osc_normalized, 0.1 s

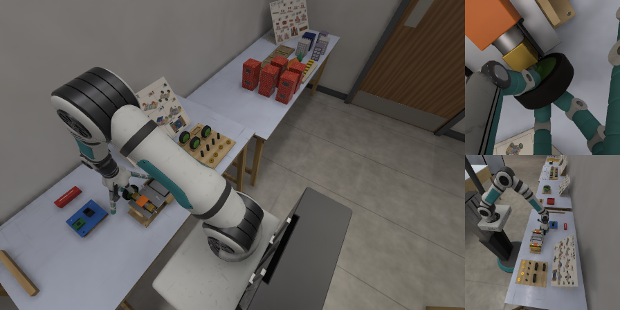R 576 57 945, 1 0 -100, 100 1 1, 18, tips 0 -17 145, 100 -32 140, 10 14 145, -10 14 146, -95 -31 143. Base. Camera -16 126 1735, 32 -49 -81, -83 -55 0

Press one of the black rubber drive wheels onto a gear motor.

[0.023, -0.003, -0.002, 0.003, 0.009, -0.001, 0.97, 0.000, 0.000, 0.000, 0.000, 0.000, 0.000, 0.000, 0.000, 0.000, 0.000, 0.000, 0.000, 0.000, 0.000, 0.000, 0.000, 0.000, 0.000]
